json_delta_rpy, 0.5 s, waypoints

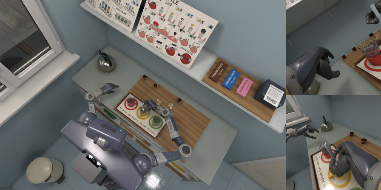R 466 51 970, -51 55 -66, 73 69 1, 0, tips 17 36 106, 19 57 108, 6 45 63, -10 43 56, -22 42 51. L 456 343 952, 66 -24 -71, -66 24 -71, 32, tips 15 -14 125, 15 -79 126, 6 -44 74, -10 -40 66, -22 -39 60. Base. Camera -5 -210 2347, 37 22 -91, 60 -80 5

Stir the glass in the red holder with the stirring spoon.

{"right": {"position": {"x": 0.9, "y": -18.1, "z": -0.2}, "rotation": {"roll": 0.0, "pitch": 0.0, "yaw": -0.1}, "thumb": {"thumb_x": 1.4, "thumb_y": 5.9, "thumb_z": -2.8}, "index": {"index_x": 1.0, "index_y": -5.3, "index_z": -2.6}, "middle": {"middle_x": 0.0, "middle_y": -0.4, "middle_z": 0.3}, "ring": {"ring_x": -0.2, "ring_y": -0.4, "ring_z": 0.2}, "little": {"little_x": 0.5, "little_y": -0.2, "little_z": 0.3}}, "left": {"position": {"x": 0.0, "y": -0.1, "z": 0.0}, "grip": 0.33, "index": {"index_x": 0.1, "index_y": -0.6, "index_z": 0.0}, "middle": {"middle_x": 0.0, "middle_y": -0.1, "middle_z": -0.3}, "ring": {"ring_x": -0.1, "ring_y": -0.3, "ring_z": -0.4}, "little": {"little_x": 0.2, "little_y": 0.0, "little_z": 0.1}}, "base": {"forward": 0.0, "left": 0.2, "turn_left": 0.0}}
